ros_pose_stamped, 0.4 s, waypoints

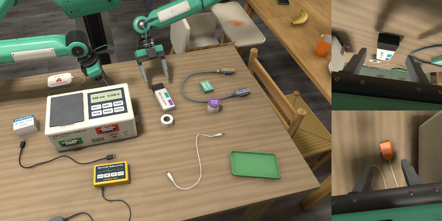R 481 -64 66, 3 28 -96, 100 -9 1, 58. L 529 134 59, 69 -1 -72, 2 100 0, 80. Base. Camera 1257 -130 817, -57 24 -79, 39 92 -1
right_pose: {position: {x: 0.4807, y: -0.0636, z: 0.0662}, orientation: {x: -0.729, y: -0.670, z: -0.108, w: 0.094}}
right_gripper: {position: 0.0579}
left_pose: {position: {x: 0.5285, y: 0.1342, z: 0.0587}, orientation: {x: 0.009, y: 0.928, z: -0.004, w: 0.373}}
left_gripper: {position: 0.0800}
base: {forward: 0.0000, left: 0.0000, turn_left: 0.000}

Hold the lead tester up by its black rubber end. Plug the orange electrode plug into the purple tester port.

right_pose: {position: {x: 0.4853, y: -0.0488, z: 0.0224}, orientation: {x: -0.724, y: -0.675, z: -0.106, w: 0.095}}
left_pose: {position: {x: 0.5549, y: 0.1341, z: 0.0234}, orientation: {x: 0.009, y: 0.928, z: -0.004, w: 0.373}}
